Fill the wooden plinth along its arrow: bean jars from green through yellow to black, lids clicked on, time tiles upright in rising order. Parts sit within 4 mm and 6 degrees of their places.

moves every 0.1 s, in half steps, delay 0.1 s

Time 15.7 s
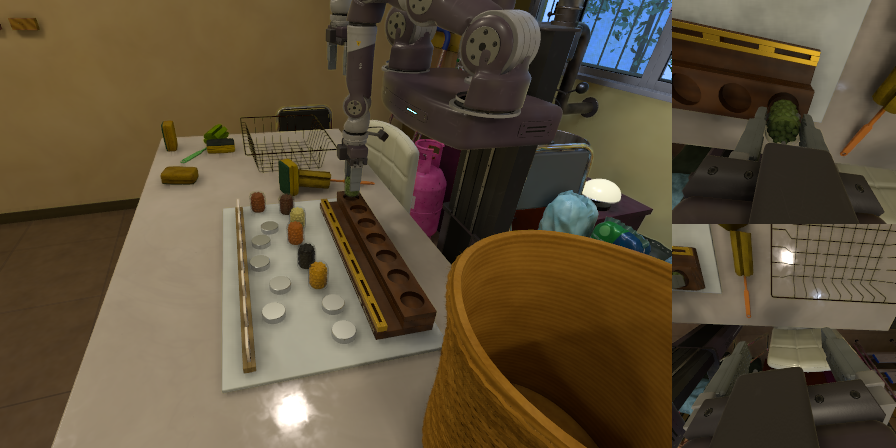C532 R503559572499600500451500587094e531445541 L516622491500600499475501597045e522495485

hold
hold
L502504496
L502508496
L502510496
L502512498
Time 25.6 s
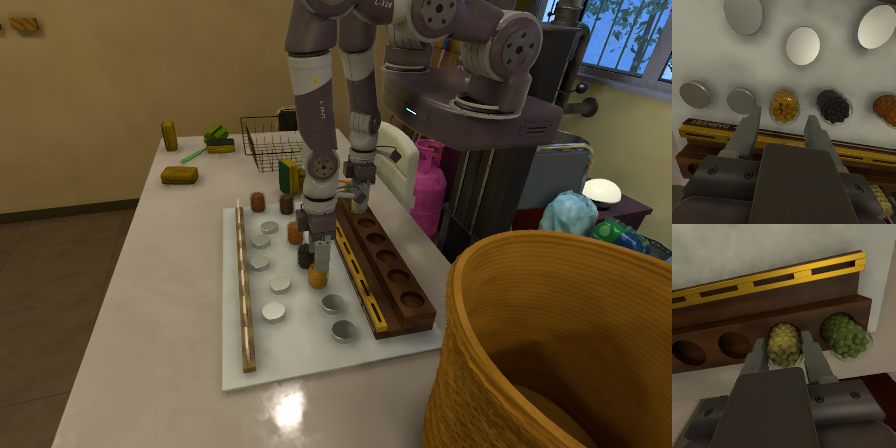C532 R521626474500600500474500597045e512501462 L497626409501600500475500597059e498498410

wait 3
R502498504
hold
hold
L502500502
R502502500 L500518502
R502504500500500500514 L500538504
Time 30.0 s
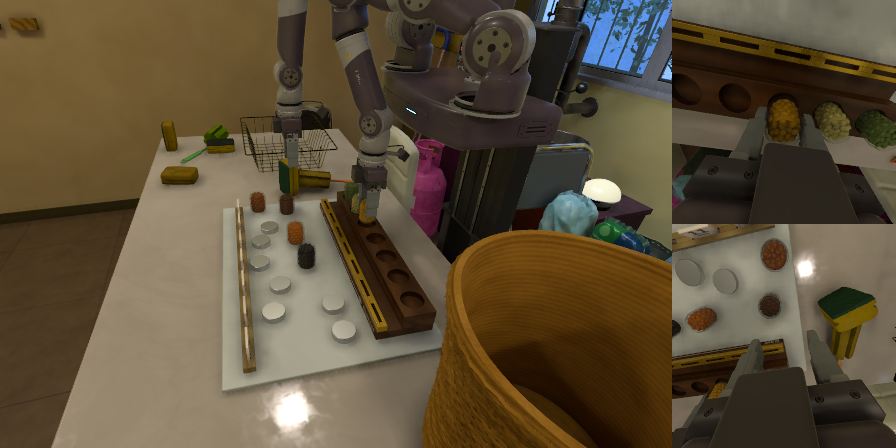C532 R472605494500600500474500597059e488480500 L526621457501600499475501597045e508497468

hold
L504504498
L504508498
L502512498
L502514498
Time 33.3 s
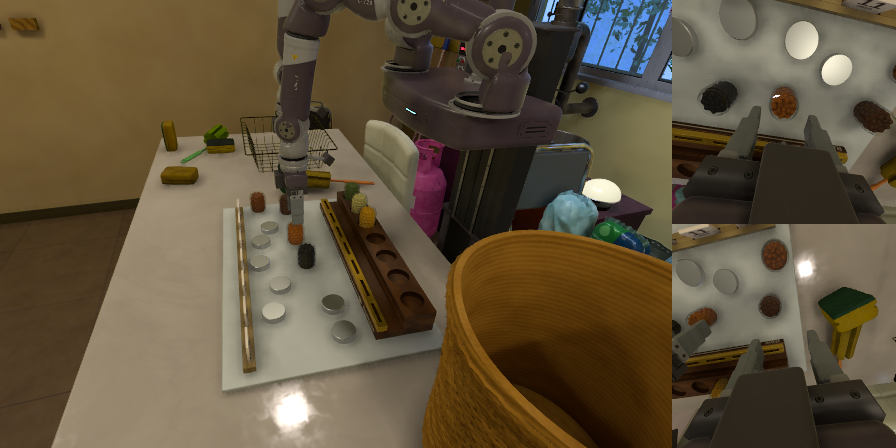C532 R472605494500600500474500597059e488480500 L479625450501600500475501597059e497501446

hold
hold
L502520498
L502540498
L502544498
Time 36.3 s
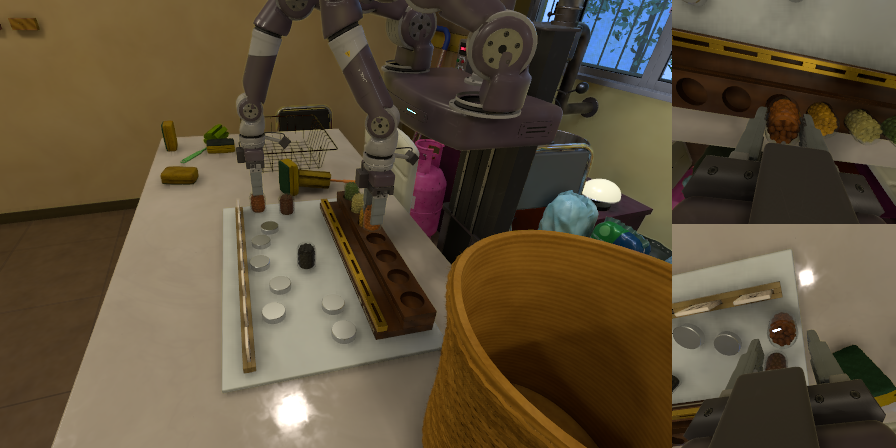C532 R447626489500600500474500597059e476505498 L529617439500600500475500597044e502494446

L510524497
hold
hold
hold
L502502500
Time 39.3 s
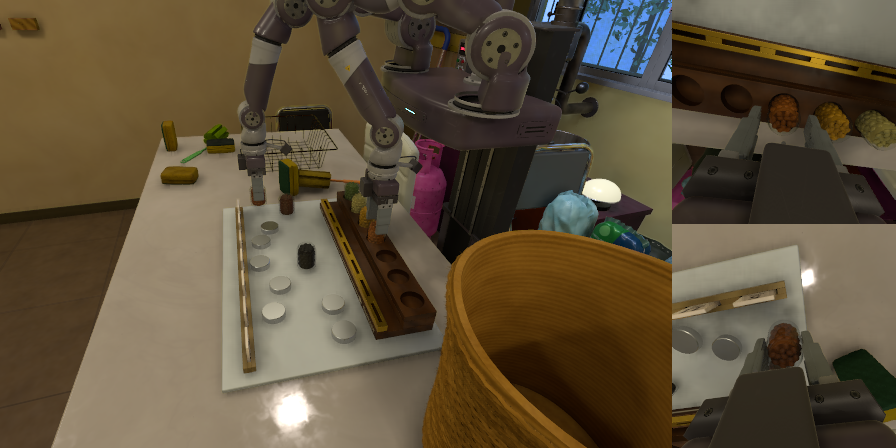C532 R449628487499600500474500597045e476509497 L530618438501600500475500597058e500501446

R567428450500500500500 L463428453e536398418
R578442441 L452440434
R582454435 L449446421
R584466436 L454448418
R586472436 L458450416
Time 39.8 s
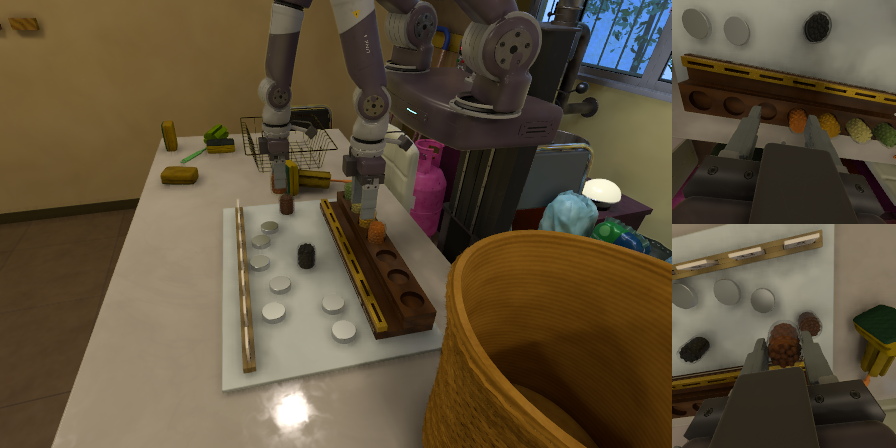C532 R470611470499600500474500597045e490487483 L517599421501600501475499597058e511472420

R591478434 L464450413
R591482434 L470450412
R593486435 L477450409
R591492434 L485450406
R591494432 L494450403
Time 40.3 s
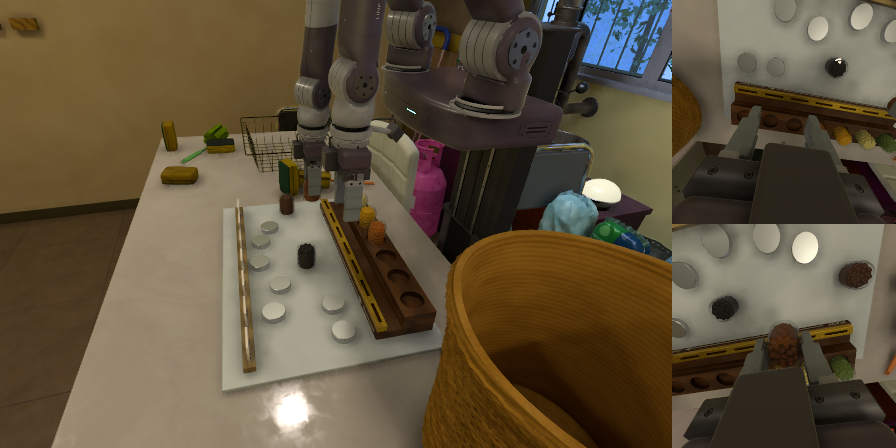C532 R494607452499600500474500597045e507482468 L509586396500600501475499597058e525461404

R591494432 L502452403
R591496432 L508452404
R591498434 L515452405
R591500434 L521452406
R591506434 L529452409
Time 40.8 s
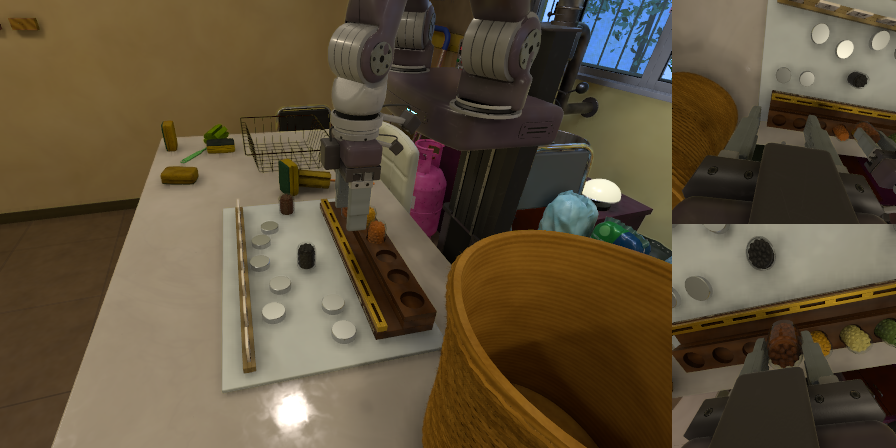C532 R519607434499600500474499597045e526483457 L511574370500600501475499597058e537456394

R588514436 L537450410
R573536448 L545452415
R553556462 L550454419
R528560481 L556452422
R509548495 L561452429
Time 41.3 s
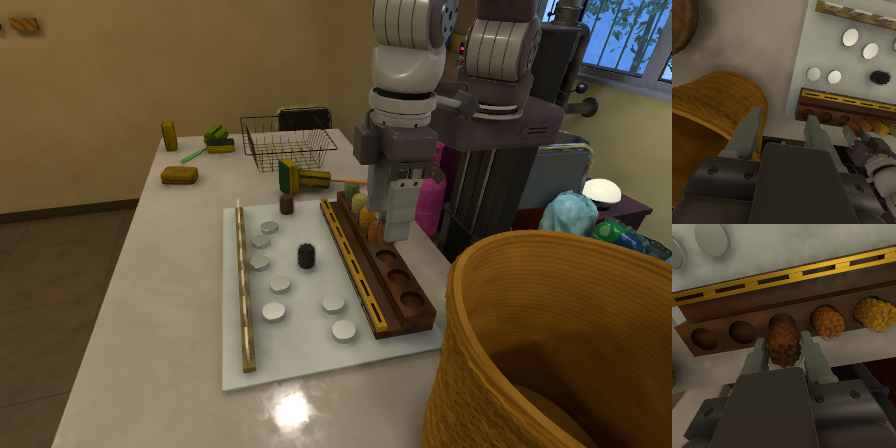C532 R535618421500600500474499597045e538496448 L523561346500600501475499597058e548454388

R500526502 L564454437
L565458445
L555466458
L542476473
R502498502 L524486487
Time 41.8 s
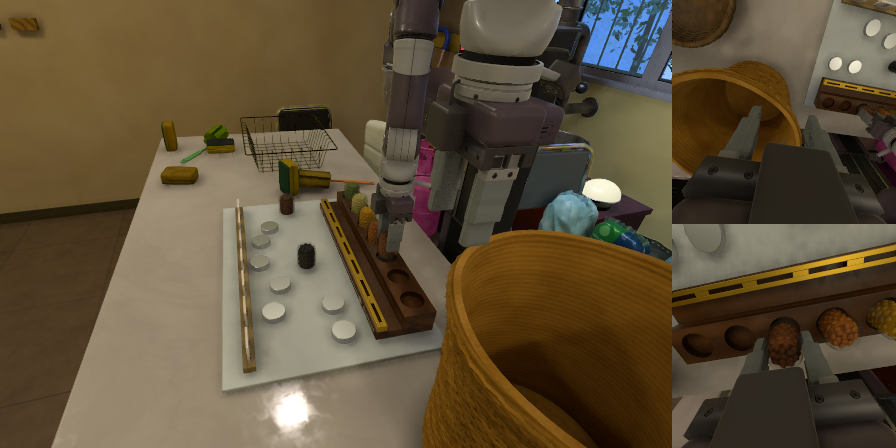C532 R535621421500600500474500597045e538499447 L538551332500600501475499597058e557453385

L508494497
hold
hold
hold
hold
L502498504
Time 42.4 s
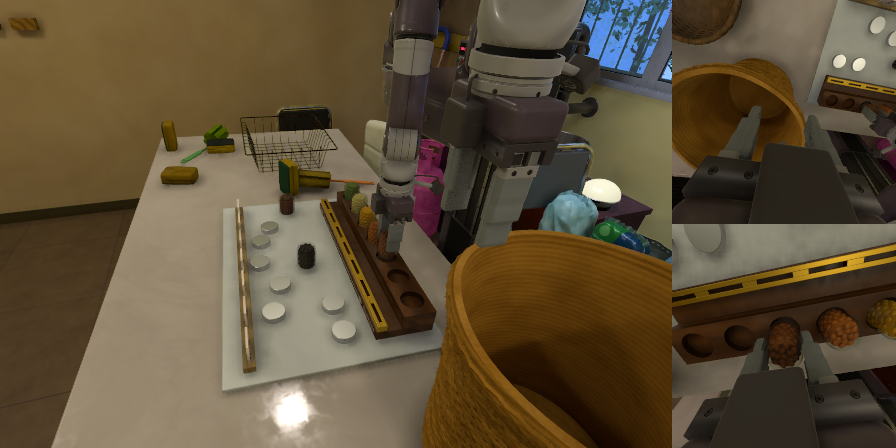C532 R535621421500600500474500597045e538499447 L538551331500600501475499597058e557453385

R500498504 L499496506
hold
hold
L502498502
hold
R502500502
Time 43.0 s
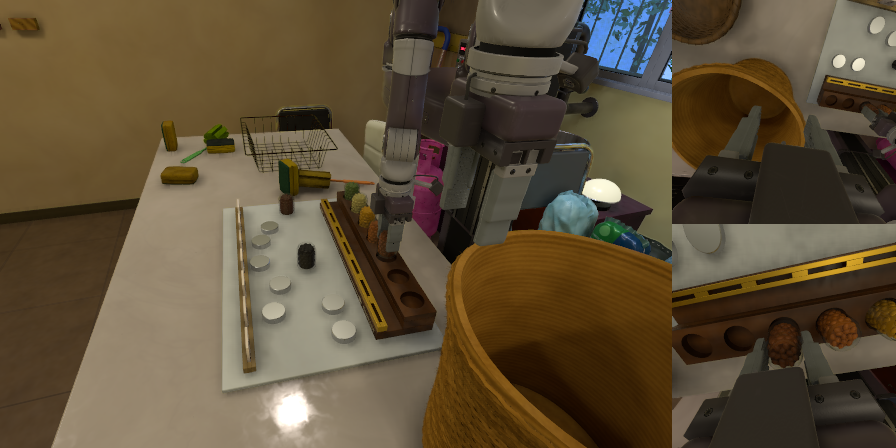C532 R535621421500600500474500597045e538499447 L538551331500600501475499597058e557453385

R502506502
R502510502
R500512502
R500514502
R502514502
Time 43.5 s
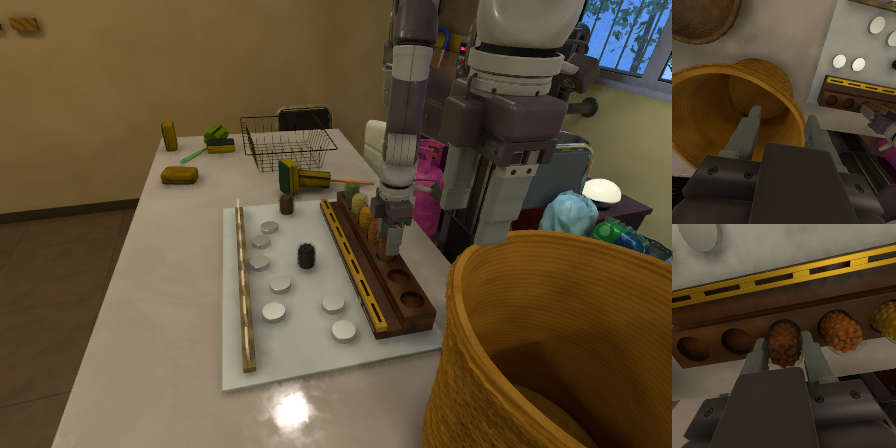C532 R535625421500600500474500597045e538502446 L538551331500600501475499597058e557453385

R502510502
hold
hold
hold
R502500502
R502502502500500500514
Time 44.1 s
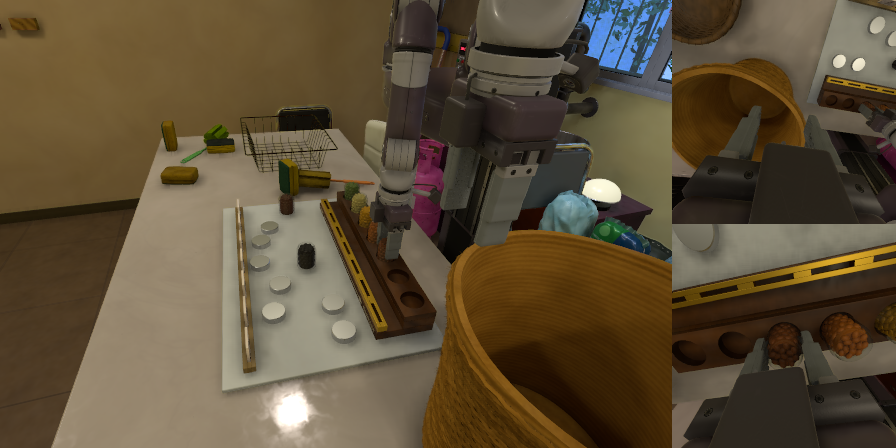C532 R535627421500600500474500597045e538504446 L538551331500600501475499597058e557453385

hold
R500500502
hold
R500494502
R502472502
R499448506
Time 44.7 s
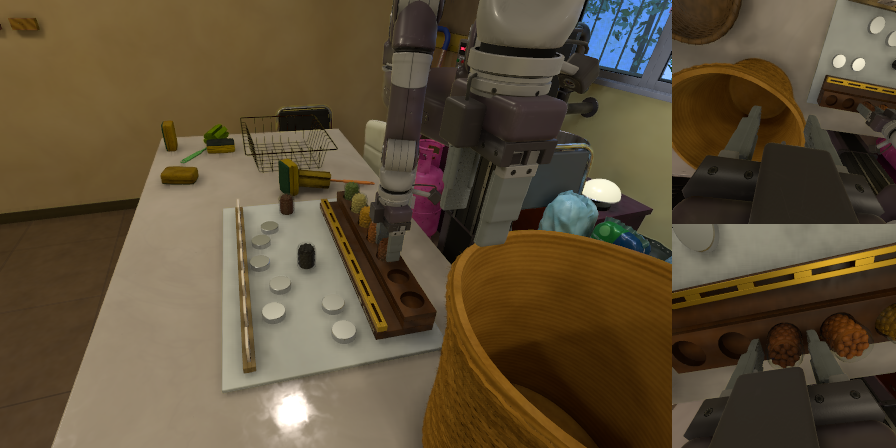C532 R535625421500600500474500597059e538502447 L538551331500600501475499597058e557453385

R490432517
R476428529
R454450549
R436478567
R429494574
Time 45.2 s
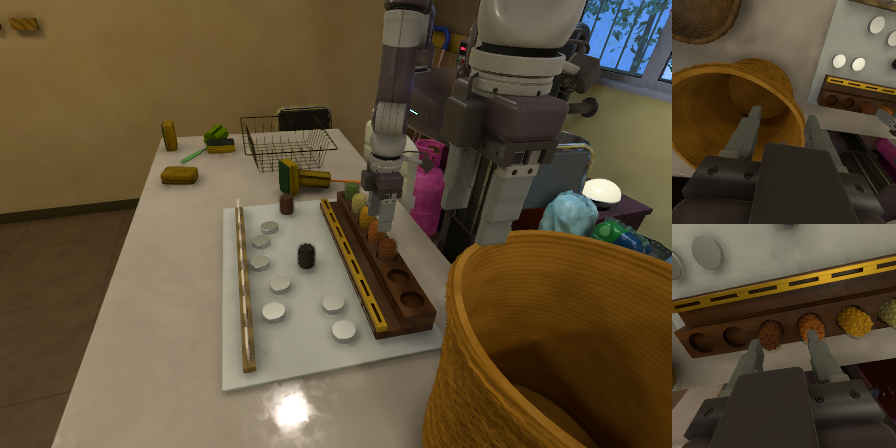C532 R526611431500600499474501597059e531487454 L538551331500600501475499597058e557453385

R426498576
R426500576
R426502578
R426502578
R430504576
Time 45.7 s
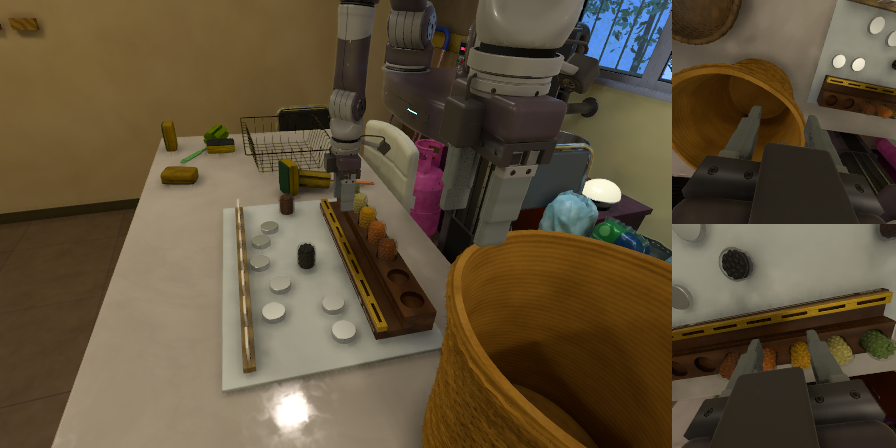C532 R505611451500600499474501597059e513485464 L538551331500600501475499597058e557453385

R428506578
R426508576
R426510576
R428512576500500500500
R429516574
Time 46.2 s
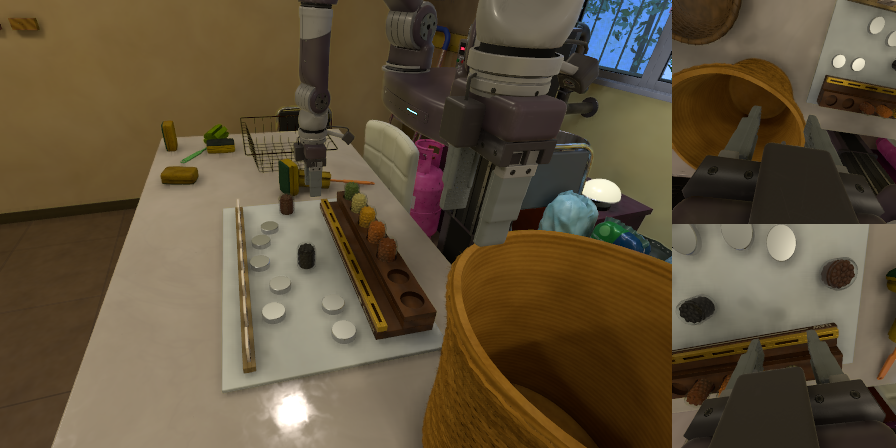C532 R485613471500600500474500597059e495487479 L538551331500600501475499597058e557453385

R429522572
R435530569
R444538562
R462542544
R481540524
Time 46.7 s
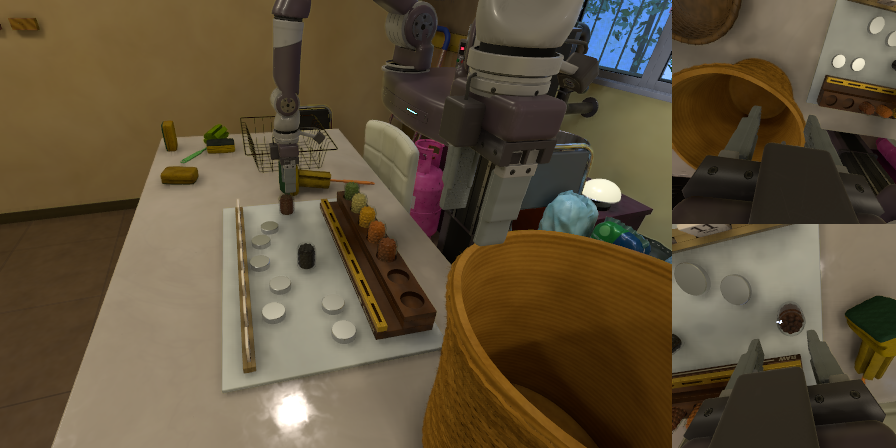C532 R469622486500600499474501597059e482496493 L538551332500600501475499597058e557453385

R493524511
hold
hold
hold
R502520502
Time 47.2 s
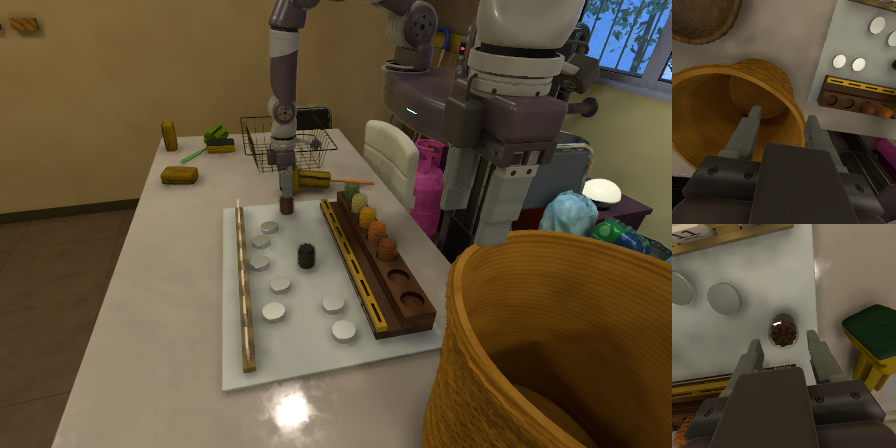C532 R468625487500600500474500597059e481499494 L538551331500600501475499597058e557453385

R502542500
R500546500
R500536502
R502524502
R504514502
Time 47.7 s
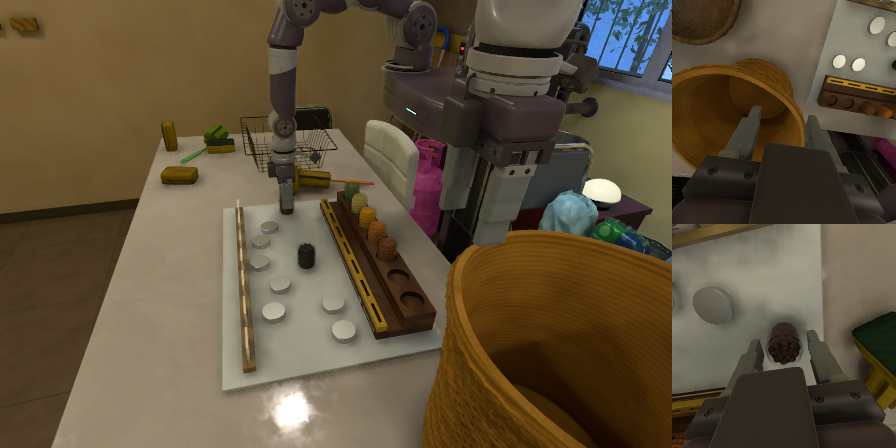C532 R468636487500600500474500597059e480509493 L538551331500600501475499597058e557453385

hold
hold
hold
R500498502500500500485
hold
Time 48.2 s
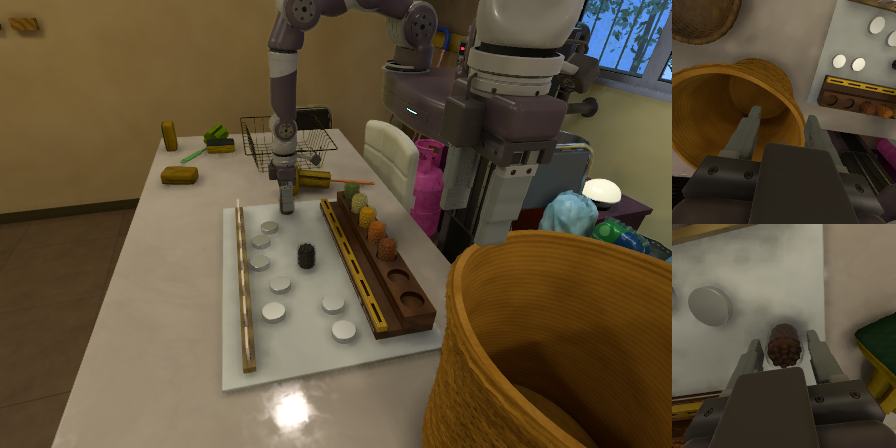C532 R468636487500600500474500597057e479510493 L538551331500600501475499597058e557453385

hold
hold
R504484500500500500490
R509456495500500500490
R518432482500500500490
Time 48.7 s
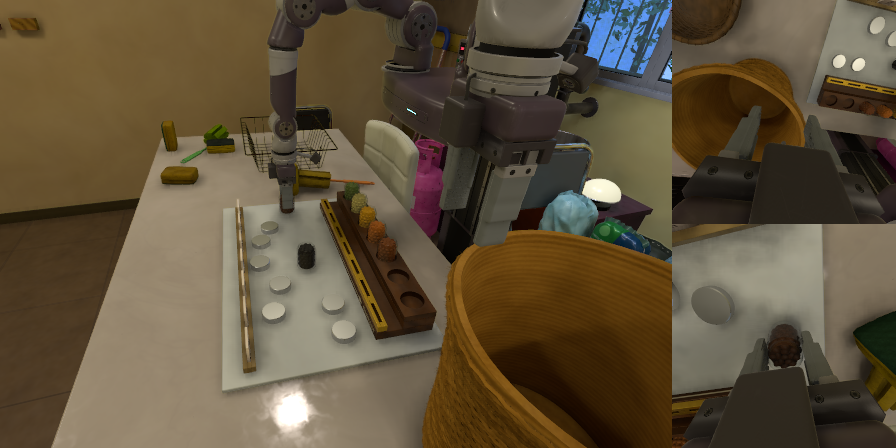C532 R469632486500600500474500597045e480506492 L538551331500600501475499597058e557453385

R535420464
R549426447500500500500
R560438435
R565452427
R570462424
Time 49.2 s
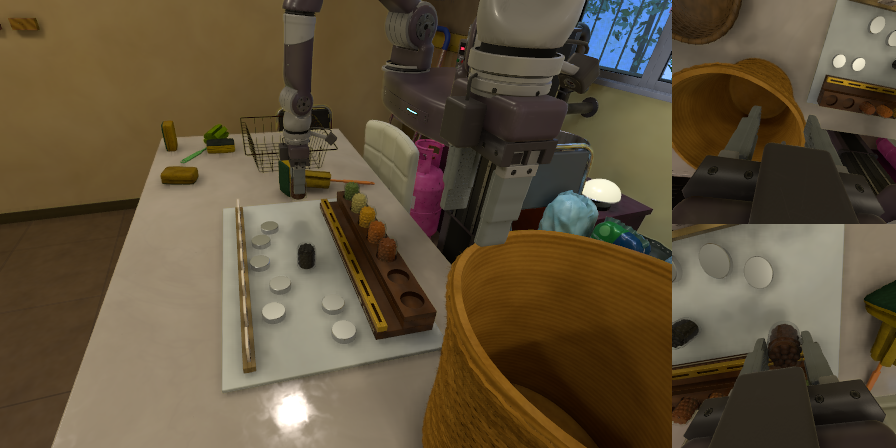C532 R482614471499600500474500597045e494488480 L538551331500600501475499597058e557453385

R572472422
R572478420
R572484420
R575488416
R575490416
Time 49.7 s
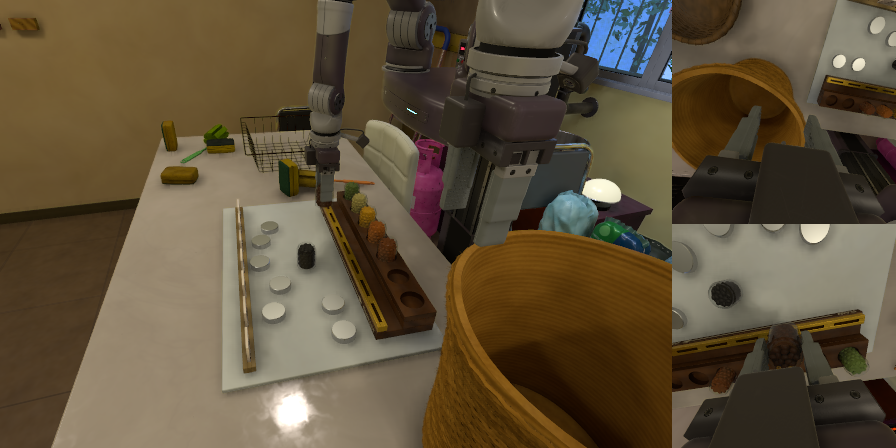C532 R501609449499600500474499597045e512484465 L538551331500600501475499597058e557453385

R575492416
R575494416
R574496418 L502498504
R574498418
R572498418
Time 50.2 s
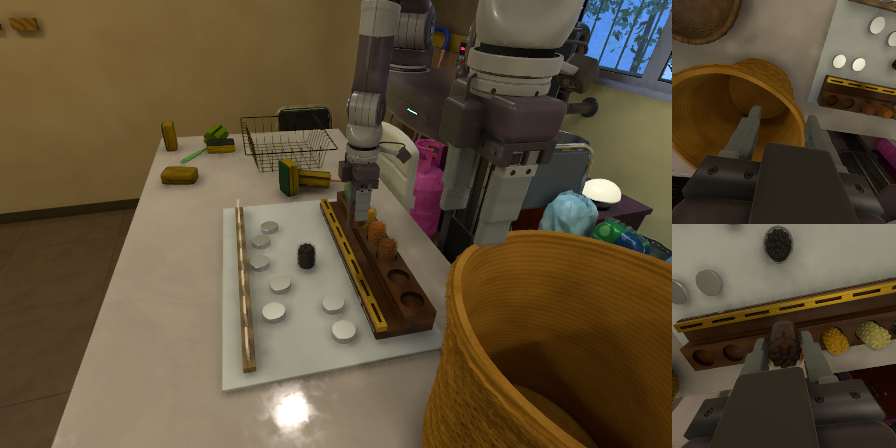C532 R519608428499600500474499597045e526486456 L538551331500600501475499597058e557453385

R575498416
R575498416
R565516427
R549546447
R530562469
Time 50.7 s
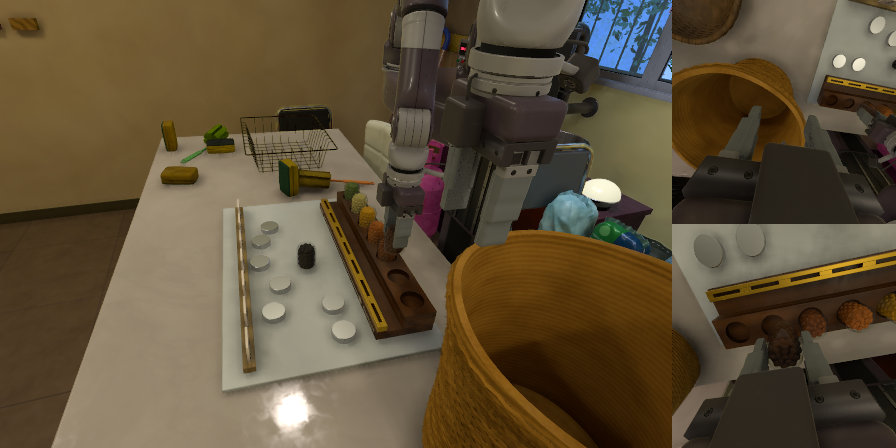C532 R538613406500600501474499597045e541498445 L538551331500600501475499597058e557453385

R511556489
R502538498
R500518502
hold
hold
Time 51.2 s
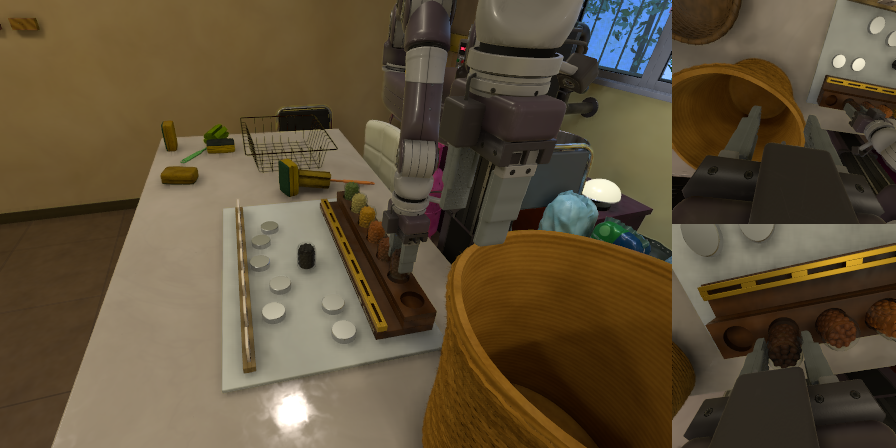C532 R540622404500600500474500597045e542506443 L538551331500600501475499597058e557453385

hold
R502504502
R502508502
R502512502498500500500
R502512502
R500514502
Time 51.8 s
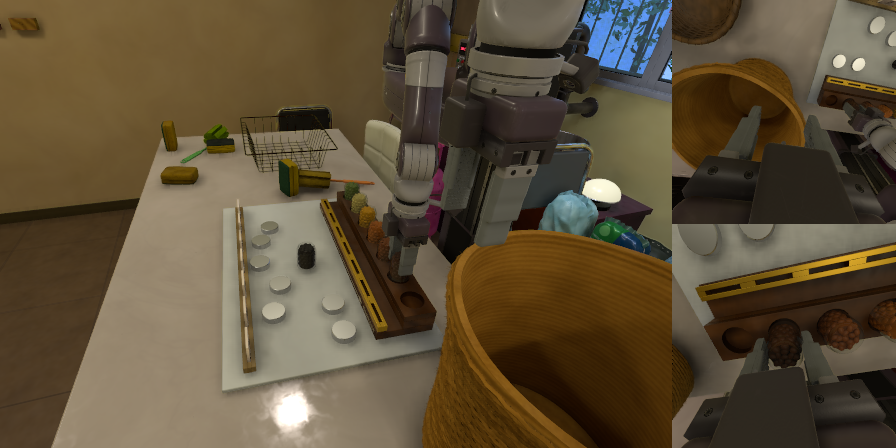C532 R540624404500600499474501597045e542509443 L538551331500600501475499597058e557453385

R500512502
R502508502
R502500502
hold
hold
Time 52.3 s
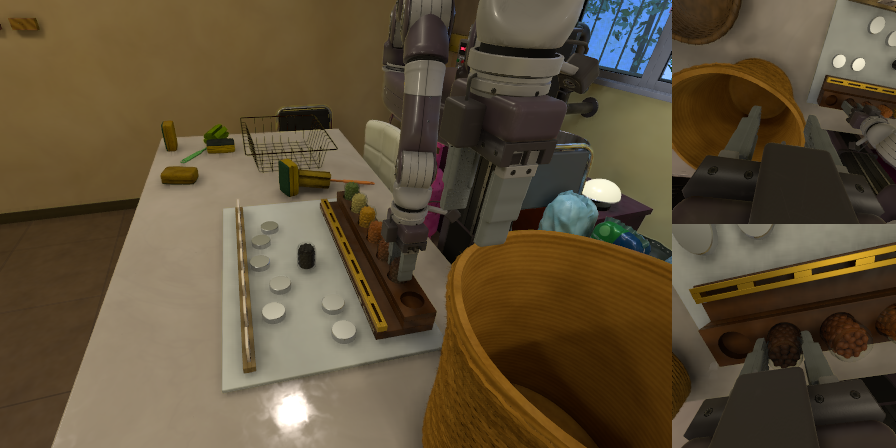C532 R540627404500600499474501597045e542511443 L538551331500600501475499597058e557453385

R500500502
R500502502500500500514
hold
hold
hold
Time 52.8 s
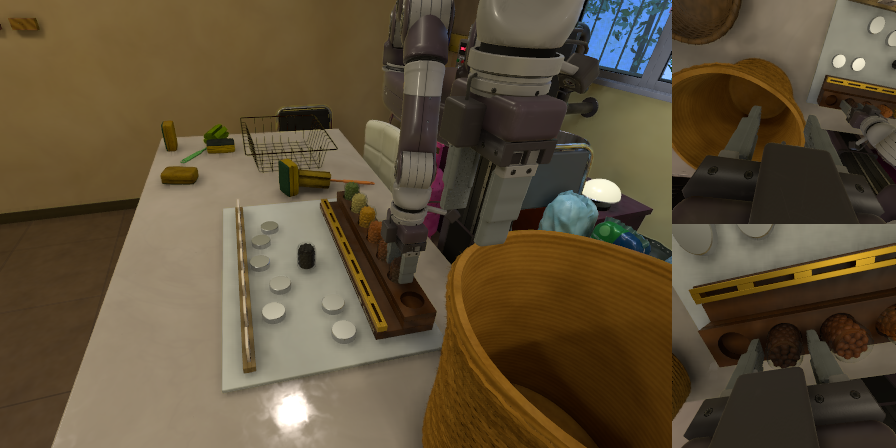C532 R540627404500600499474501597059e542511443 L538551331500600501475499597058e557453385

L499500506
L489508525
L478518546
R502498504 L468526567
R502494504 L460532582
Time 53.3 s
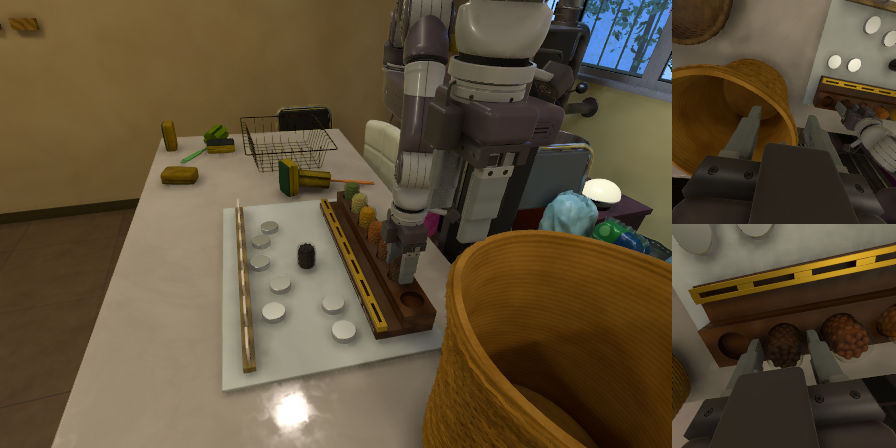C532 R540627404500600499474501597059e542511443 L534555340500600500475500597058e555451388

R502472502 L457536588
R498448504 L455538587
R486432512 L455538587
R471430523 L457538588
R449452542 L457538586
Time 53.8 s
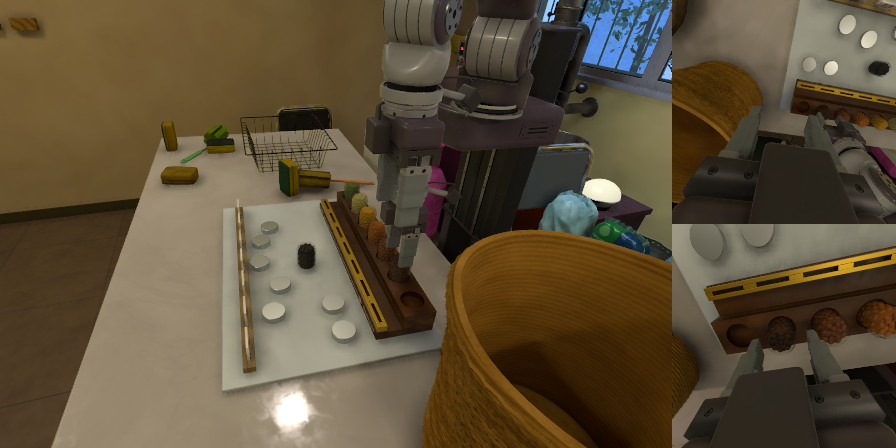C532 R537614406500600499474501597059e540498446 L522566363501600500475500597058e546451395

R429478558 L455540585
R418492563 L455542587
R416498564 L455544585
R418500565 L456544583
R418500565 L460546584
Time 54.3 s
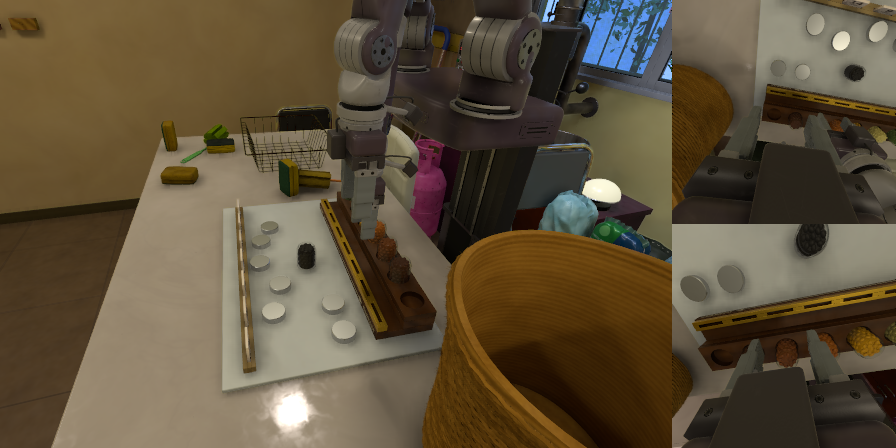C532 R515611422500600499474501597059e525491453 L510578386501600500475501597058e533456402

R420502565 L460548582
R420504563 L460552582
R420508563 L460554580
R418510565 L460558578
R418514565 L463562574
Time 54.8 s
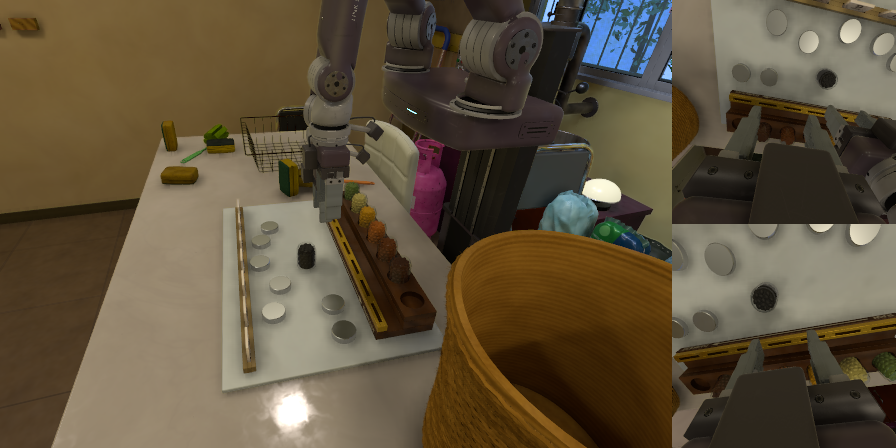C532 R493613439500600499474501597059e508491463 L499593407501600500475501597058e516468412

R420516565 L463566572
R420522565 L466572568
R422528561 L470576561
R424536559 L478580550
R429544556 L482580536
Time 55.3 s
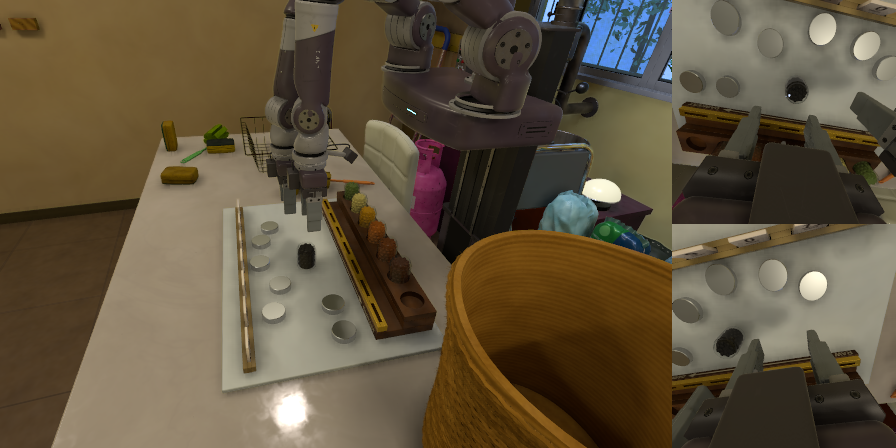C532 R471620455501600499474501597059e492498474 L490613424501600500475501597058e502487425

R440556545 L489570523
R455564535 L497554512
R473562523 L502530504
R488550513 L502508500
R498528504
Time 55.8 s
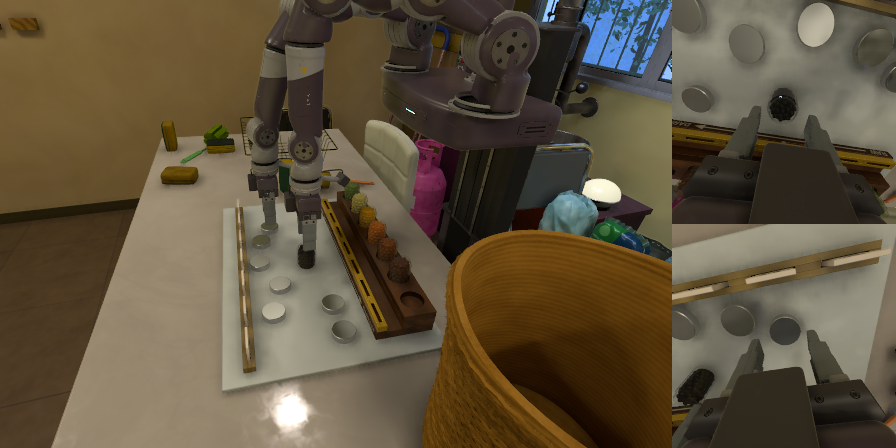C532 R460635463500600499474501597059e484514480 L489625427501600500475500597058e498498427

hold
hold
hold
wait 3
R502498500 L500500498
hold
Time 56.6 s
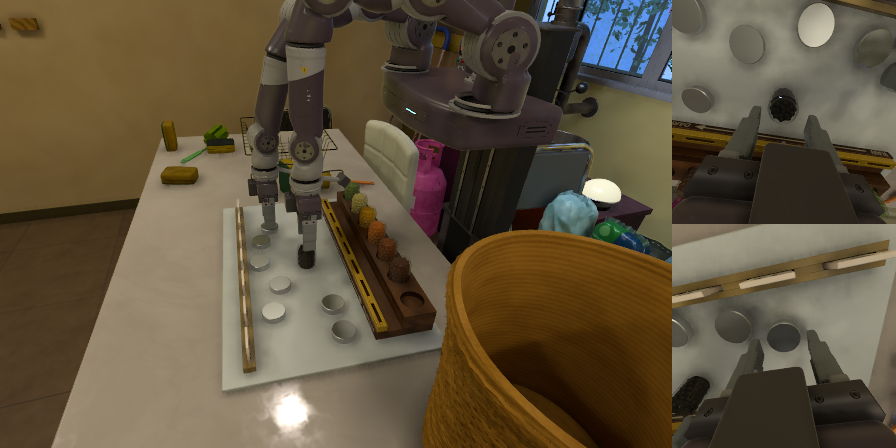C532 R460637463500600499474501597059e484515480 L489626427501600500475500597058e498499427

L502498500
hold
hold
L502520500
L500540500
L500542500
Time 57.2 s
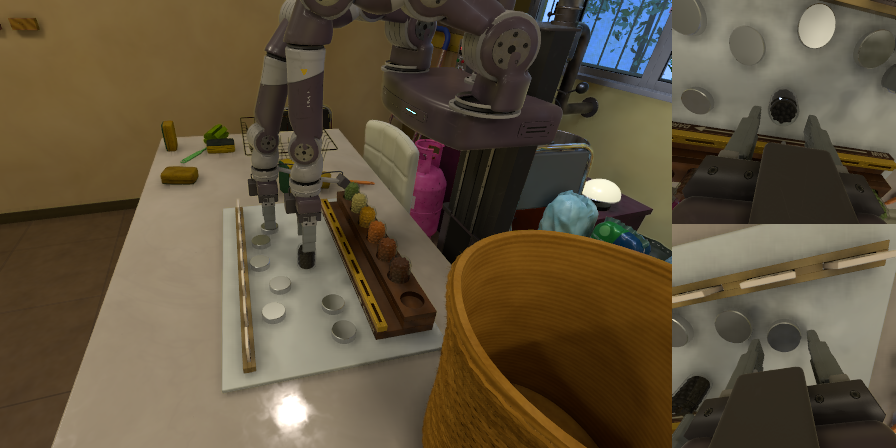C532 R460637463500600499474501597059e484515480 L489629426501600500475500597058e497503427

L502536500
L502524500
L502512500
L504504500
hold
